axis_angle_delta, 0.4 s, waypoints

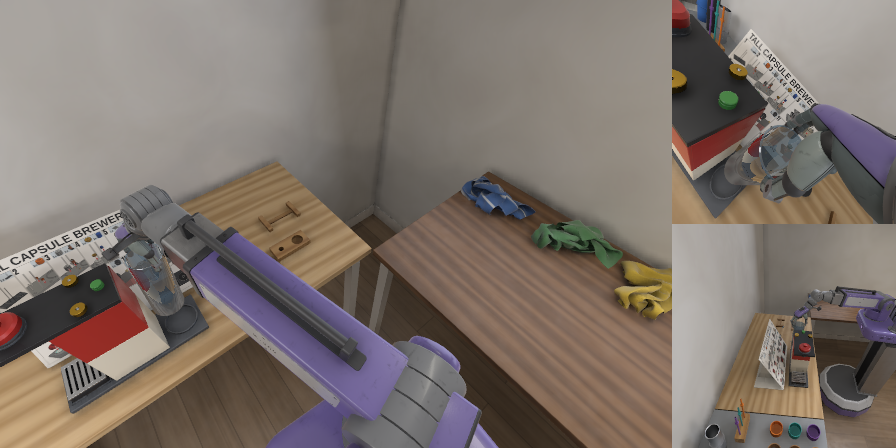R 627 262 279, -5 6 -100, 91 42 -2, 73, tips 16 4 123, 24 92 122, 6 91 123, -8 28 65, -16 31 57. Base. Camera 22 129 894, 55 -36 -75, -55 -84 0

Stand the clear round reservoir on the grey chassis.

position: -2.3 0.2 -4.3; rotation: 0.29 0.64 0.71 0.7; gripper: 5.8; thumb: 0.2 3.9 -0.8; index: -0.1 -1.4 0.1; middle: 0.0 -2.0 -0.3; ring: 0.0 0.0 -0.1; little: 0.1 0.0 0.2
base: 0.0 0.0 0.0
